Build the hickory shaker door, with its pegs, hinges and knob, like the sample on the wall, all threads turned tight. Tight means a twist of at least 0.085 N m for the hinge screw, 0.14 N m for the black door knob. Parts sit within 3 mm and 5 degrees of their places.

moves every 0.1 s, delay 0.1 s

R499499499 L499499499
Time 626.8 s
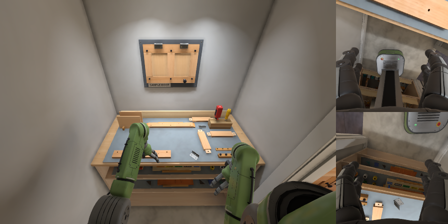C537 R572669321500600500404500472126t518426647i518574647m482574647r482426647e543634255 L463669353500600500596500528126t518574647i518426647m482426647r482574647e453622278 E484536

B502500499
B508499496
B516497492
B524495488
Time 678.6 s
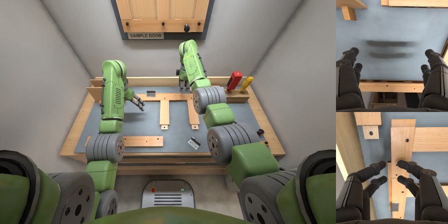C557 R522648395500600500503500400022t518481647i518519646m482519647r482481647e533589319 L441646354500600500600500501126t518574647i518426647m482426647r482574647e445605279 E500556

Rt500502500i500500501m500500501r500500501
Rt500514501i500495502m500498503r500502503
Rt500535498i500494507m500494507r500506507
Rt500551488i500492507m500496508r500508507
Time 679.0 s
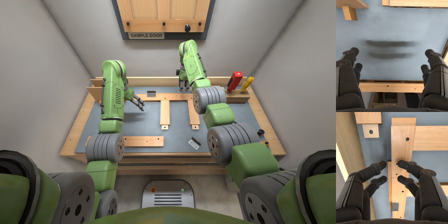C557 R522648395501600500503500400017t518485647i518518647m482519648r482481648e534589319 L442646354500600500600500501126t518574647i518426647m482426647r482574647e446605279 E500556

Rt500543484i500493505m500491505r500508505
Rt500528485i500491501
Rt500521485i500487500r500505500
Rt499511492i500483499m500497499r500502500
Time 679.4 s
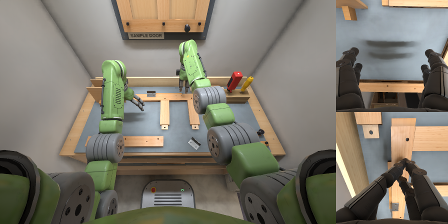C557 R522648395501600500503500400000t518521645i518529657m482513656r482488656e534589319 L442646354500600500600500501126t518574647i518426647m482426647r482574647e446605279 E500556

Rt496504495i500475491m500493493r500510492
Rt488492499i500474476m500495479r500505478
Rt486486500i500483459m500498461r500499461
Rt487481501i500486456m500503460r500495463
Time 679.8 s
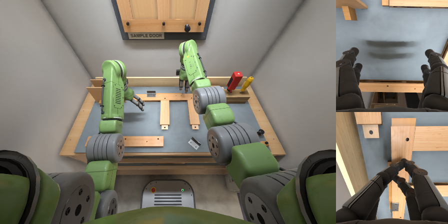C557 R522648395501600500503500400000t516518646i518525656m482507652r482494652e534589319 L442646354500600500600500501126t518574647i518426647m482426647r482574647e446605279 E500556

Rt494487501i500495470m500506472r500495473
Rt496492500i500504488m500505488r500498490
Ri500504496r500497496
Rt499499500i500502498m500501499r500499497
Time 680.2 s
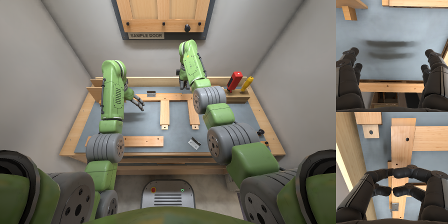C557 R522648395501600500503500400000t501500646i518510611m482510610r482490611e534589319 L442646354500600500600500501126t518574647i518426647m482426647r482574647e446605279 E500556

R501499498500501500500
R503499499501503500500
R504499500502507501500
R505500501503510501500i500499499
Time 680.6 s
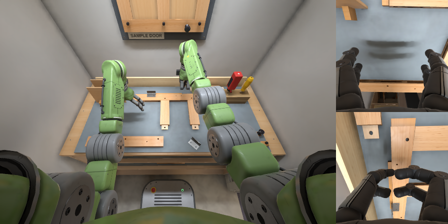C557 R522648395501600500502500400000t500499646i518512609m482511609r482489608e534589319 L442646354500600500600500501126t518574647i518426647m482426647r482574647e446605279 E500556

R507500501504513501500t501501501
R508499502505515502500
R509500503505517502500
R509500503504517501500t500501500
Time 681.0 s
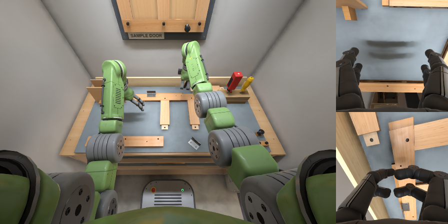C557 R525648397499600506482506402000t500500647i518511608m482511609r482489608e536594317 L442646354500600500600500501126t518574647i518426647m482426647r482574647e446605279 E500556

R509500503504517501500
R508500503505517502500
R508500503505516502500
R509500503505516501500
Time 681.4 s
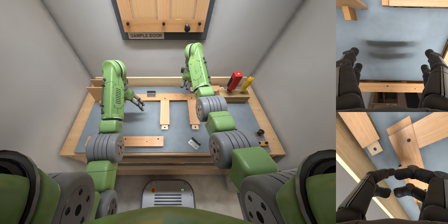C557 R528648399499599512460510409000t500500647i518511608m482511609r482489608e538598315 L442646354500600500600500501126t518574647i518426647m482426647r482574647e446605279 E500556

R509500503505517501500
R509501503505517501500
R508500504505517502500
R508500504504517502500
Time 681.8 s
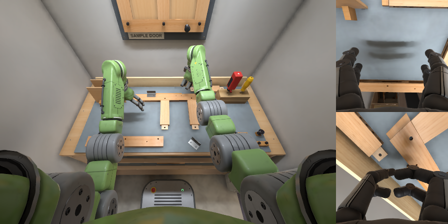C557 R532649402501598520436516425000t500500647i518511608m482511609r482489608e539602314 L442646354500600500600500501126t518574647i518426647m482426647r482574647e446605279 E500556

R508500503504517501500
R508500503505516501500
R507500503505516501500
R508500504505517501500
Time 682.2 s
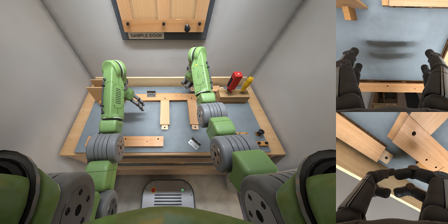C557 R536649404505597526419519445000t500500647i518511608m482511609r482489608e540605312 L442646354500600500600500501126t518574647i518426647m482426647r482574647e446605279 E500556

R507500503505516502500
R507500503504514502500
R506500502503512501500
R504500501503509500500
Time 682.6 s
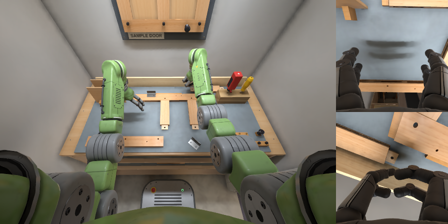C557 R538649406509595530408519465000t500500647i518511608m482511609r482489608e540606312 L442646354500600500600500501126t518574647i518426647m482426647r482574647e446605279 E500556

R502499500502505500500
hold
R501499499
hold
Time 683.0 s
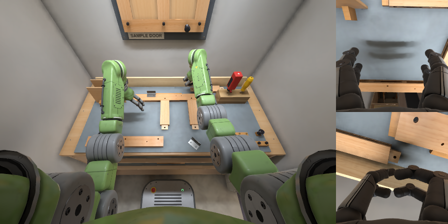C557 R540650407512594532405520476000t500500647i518511608m482511609r482489608e540607312 L442646354500600500600500501126t518574647i518426647m482426647r482574647e446605279 E500556

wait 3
R500499499
hold
hold
R501499499
R501503499e500502502 L500504499e500505502
R500511499e500510502 L500511499e500512502
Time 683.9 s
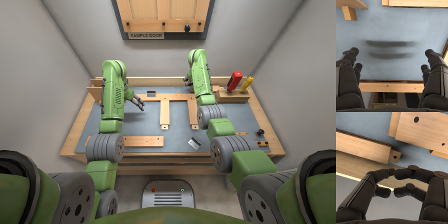C557 R540650408512594532405520476000t500500647i518511608m482511609r482489608e540607312 L442646354500600500600500501126t518574647i518426647m482426647r482574647e446605279 E500556

R500517499e500516502 L500517499e500517502
R500515499e500515502 L500516499e500517502
R500509499e500509501 L500509499
hold
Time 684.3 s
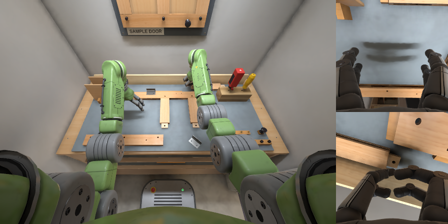C557 R540650408512594532405520476000t500500647i518511608m482511609r482489608e540606312 L441646354500600500600500501126t518574647i518426647m482426647r482574647e446605279 E500556

L501499498
hold
hold
hold
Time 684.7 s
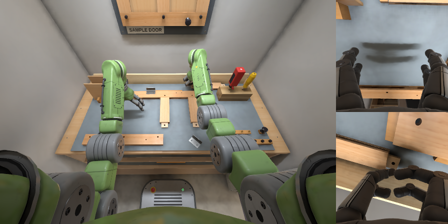C557 R540650408512594532405520476000t500500647i518511608m482511609r482489608e540606312 L442646354500600500600500501126t518574647i518426647m482426647r482574647e446605279 E500556

R502507499
R503514499 L500500499
R502513498
R501508498
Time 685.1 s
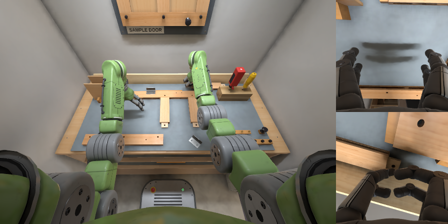C557 R541653408512594532405520476000t500500647i518511608m482511609r482489608e540607312 L442646354500600500600500501126t518574647i518426647m482426647r482574647e446605279 E500556

R500506499
R501505499
R506503498t500499500
R512503497t500498501
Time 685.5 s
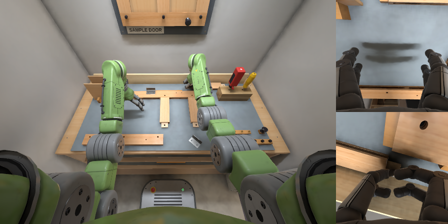C557 R541656408512594532405520476000t500501646i518511608m482511609r482489608e541608311 L442646354500600500600500501126t518574647i518426647m482426647r482574647e446605280 E500556

R516503497
R518502497t500495502
R518502497t500494503
R517502497t500493503
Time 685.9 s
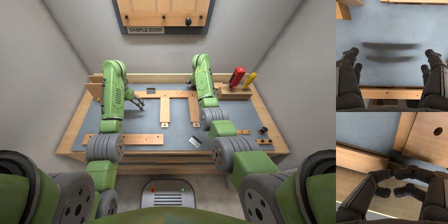C557 R546656408511594532405520476000t500504645i518511608m482511609r482489608e543609311 L442646354500600500600500501126t518574647i518426647m482426647r482574647e446605280 E500556

R516502496
R513503494t501493503
R509503490
R506503488t501494503
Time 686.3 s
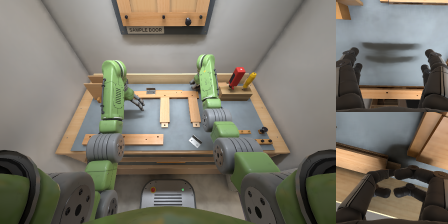C557 R552656407511594533405520476000t500501646i518511608m482511609r482489608e546610310 L442646354500600500600500501126t518574647i518426647m482426647r482574647e446605280 E500556

R504503487
R503502487
R502502486t501498502
R502503487
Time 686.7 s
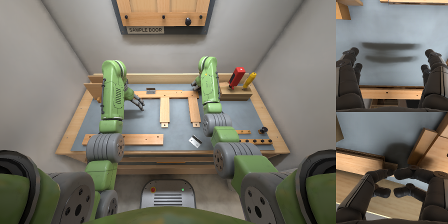C557 R554656402511594533405520476000t500497648i518511608m482511609r482489608e547614306 L442646354500600500600500501126t518574647i518426647m482426647r482574647e446605280 E500556

R502503487t502501501
R502503487
R502503486
R501503487t502502500
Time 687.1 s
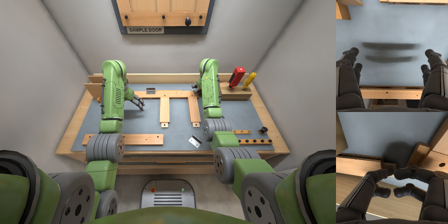C557 R554656398512594533405520476000t499496649i518511608m482511609r482489608e547618303 L442646354500600500600500501126t518574647i518426647m482426647r482574647e446605280 E500556

R501503487
R501501487t502503499
R501493490
R500484495499501501500t502503499
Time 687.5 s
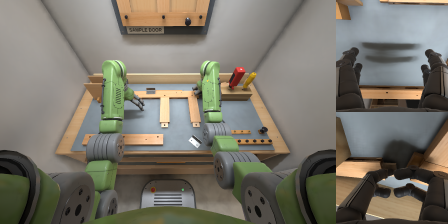C557 R555656393512594533405520476000t500497648i518511608m482511609r482489608e547621299 L442646354500600500600500501126t518574647i518426647m482426647r482574647e446605280 E500556

R499482497499506501500t501502499
R498487496499511502500t499501499
R497490495499514503500
R496489494499516503500
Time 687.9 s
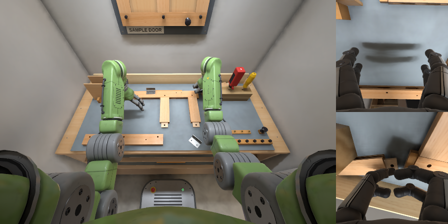C557 R554651391512594531403519482000t502500647i518511608m482511609r482489608e547619300 L442646354500600500600500501126t518574647i518426647m482426647r482574647e446605280 E500556

R496489493499517503500
R496490493499517504500
R496490493499517504500
R496490493498517504500
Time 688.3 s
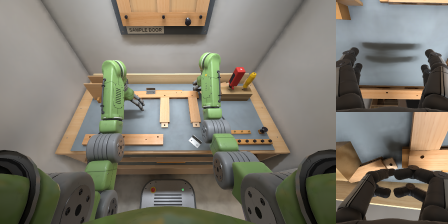C557 R553646389514595526401513509000t500500647i518511608m482511609r482489608e545617302 L442646354500600500600500501126t518574647i518426647m482426647r482574647e446605279 E500556

R496490493498517504500
R496489494499517503500
R497489494499517503500
R497490493498517504500
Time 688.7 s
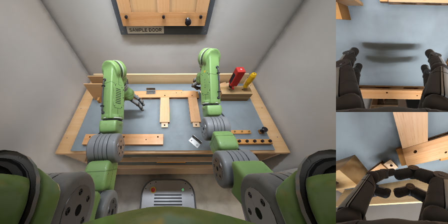C557 R551642386515597521405508531000t500500647i518511608m482511609r482489608e544614303 L442646354500600500600500501126t518574647i518426647m482426647r482574647e446605279 E500556

R497491493499516504500
R497491494499514503500
R497493495499511502500
R498494496499508501500
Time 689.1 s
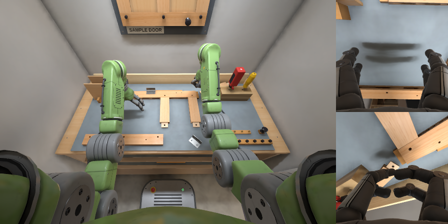C557 R549638384514598515417504555000t500500647i518511608m482511609r482489608e544611305 L442646354500600500600500501126t518574647i518426647m482426647r482574647e446605279 E500556

R499497497499504501500
hold
R501499499
hold
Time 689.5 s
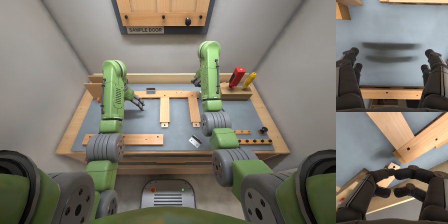C557 R549637383514598513421503561000t500500647i518511608m482511609r482489608e544609305 L442646354500600500600500501126t518574647i518426647m482426647r482574647e446605279 E500556

hold
hold
Rt501496502i500501504m500501504r500499504
Rt505478507i500509521m500510521r500490521
Rt509455507i500533537m500534537r500467537
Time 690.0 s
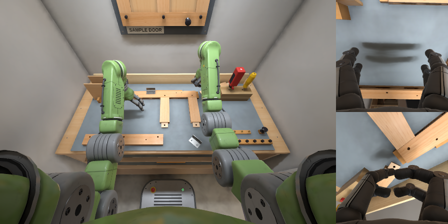C557 R549637383514598513421503561000t501498648i518512611m482511611r482489611e544609305 L442646354500600500600500501126t518574647i518426647m482426647r482574647e446605279 E500556

Rt513443501i500549533m500550533r500450533
Rt511451495i500551516m500552516r500448516
Rt507468492i500533502
Rt505485495i500516498m500515498
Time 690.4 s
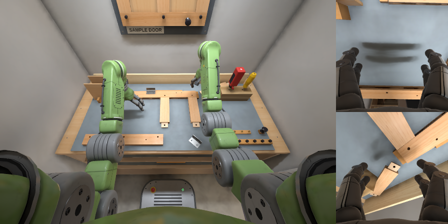C557 R549637383514598513421503561101t513441652i518558648m482559649r482442648e544609305 L442646354500600500600500501126t518574647i518426647m482426647r482574647e446605279 E500556

Rr500495499
hold
R501500499500501500500t501506500i500494500m500495500r500506500 L497499498500498500500
R504500501500504501500t500512500i500488500m500490500r500512500 L491498496500496500500
R507501504499507502500t500511500i500488500m500489500r500512500 L483497493500492500500
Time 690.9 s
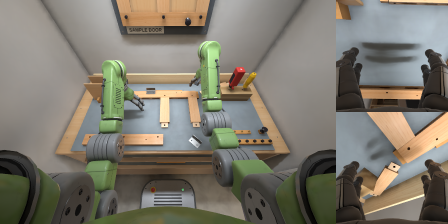C557 R549637383514598513421503561126t518428647i518572647m482572647r482428647e544609306 L441646354500600500600500502126t518574647i518426647m482426647r482574647e446605279 E500556

R510502507499509503500t500509499i500489499m500490499r500511499 L475496491500488500500
R512503509499511504500t500506500i500489500m500490500r500511500 L469496489500485500500
R514503510498512504500t500505500i500489500m500490500r500512500 L465496487500484500500
R514503510498513504500t500505500i500490500m500489500r500505500 L464495487500483500500
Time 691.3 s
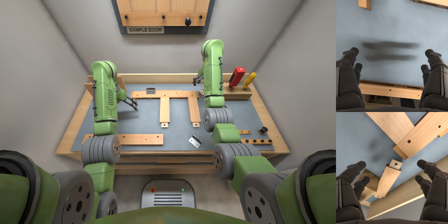C557 R552638386512599510428502570101t518441647i518558647m482559647r482442647e546607309 L433645351500600500599500515126t518574647i518426647m482426647r482574647e442605277 E500556

R514503510498513504500t500507500i500495500m500491500r500505500 L464495487500482501500
R514504510499513504500t500508500i500496500m500496500r500504500 L463495487500482501500
R515504510499512504500t500501500r500502500 L463495487500483500500
R514503510499512504500t500506500i500484499m500485499r500516499 L463495487500483500500
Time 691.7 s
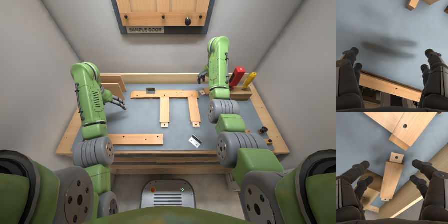C557 R559640391506600504445500584082t518449647i518548647m482547647r482451647e551601315 L415643345500600500590500544126t518574647i518426647m482426647r482574647e437604274 E500556

R513502509499512504500t500499500i500499500m500499500r500502500 L464495487499483501500
R511502507499510503500t500502500i500501500m500499500r500501500 L464495487499482501500
R508502505499507502500t500502499i500507500m500506500r500494500 L464495487500482500500
R505501503500504501500 L465495487500483500500e486495502
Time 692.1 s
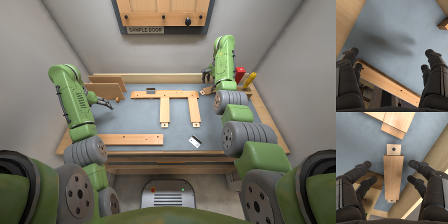C557 R564642396501600500460500592075t518451647i518542647m482543647r482457647e555593320 L399641340500600500575500566126t518574647i518426647m482426647r482574647e431603274 E500556

Rr500498500 L467496488500485501500e487495502
L472496490500487501500e488497503
L480497492500490500500e491499503
R501499498 L489497495500494501500e494499503
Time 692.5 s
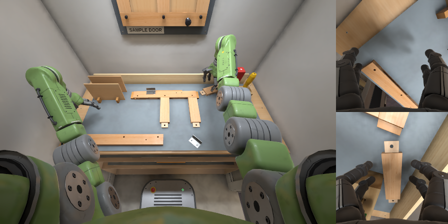C557 R566642397500600500464500593075t518454646i518546646m482545647r482454646e557590321 L385640335500600500558500582126t518574647i518426647m482426647r482574647e425601274 E500556

L496498497500498501500e498499501
hold
hold
hold
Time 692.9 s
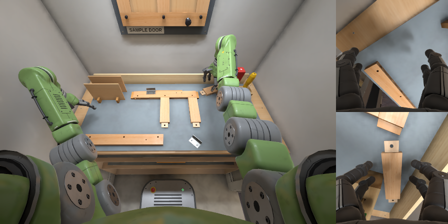C557 R566642397500600500464500593075t518454646i518546646m482546647r482454646e557590321 L381639334500600500553500585126t518574647i518426647m482426647r482574647e424601274 E500556

hold
hold
L501499500
hold
hold
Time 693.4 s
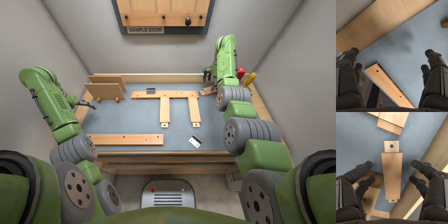C557 R566643397500600500464500593075t518454646i518546646m482546647r482454646e557590321 L381639334500600500553500585126t518574647i518426647m482426647r482574647e424601274 E500556

hold
R500508498500501500500
R499517498
R499523497500500501500
R500524498
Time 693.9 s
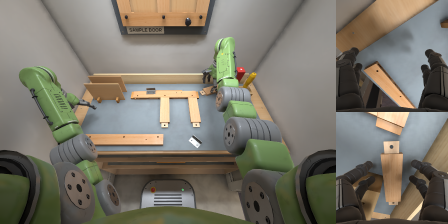C557 R566645397500600500465500593075t518454646i518546646m482546647r482454646e556591321 L382639334500600500553500585126t518574647i518426647m482426647r482574647e424601274 E500556

R501523498
R500519498
R500511498
hold
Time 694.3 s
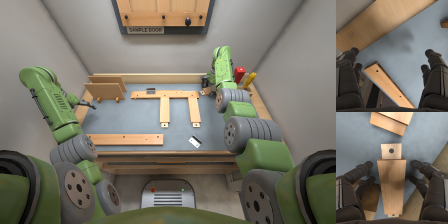C557 R566656397500600500464500593075t518454646i518546646m482546647r482454646e557592320 L381639334500600500553500585126t518574647i518426647m482426647r482574647e424601274 E500556

hold
Rt500503500i500497500m500497500r500503500
Rt500506500i500495500m500495500r500505500
Ri500495500r500505500
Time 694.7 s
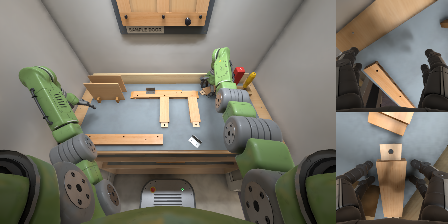C557 R566658397500600500464500593074t518455646i518545646m482545647r482455646e557593320 L382639334500600500553500585126t518574647i518426647m482426647r482574647e424601274 E500556

Rt500505500i500495500m500495500r500505500
Rt500505500i500495500m500495500r500505500
Rt500500501i500499500m500499500r500501500
Rt500508499i500487498m500487498r500513498
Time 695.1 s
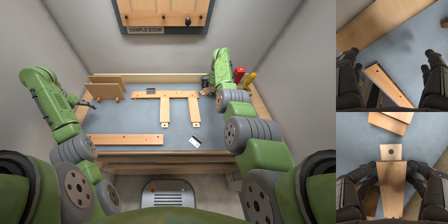C557 R566658397500600500464500593060t518463646i518539646m482539647r482461646e557593320 L381639334500600500553500585126t518574647i518426647m482426647r482574647e424601274 E500556

Rt500501500i500498500m500498500r500502500
Rt500508499i500490499m500490499r500510499
Rt500499501i500502501m500501501r500499501
Rt500505499i500493499m500492499r500507499
Rt500519496i500473493m500473493r500527493
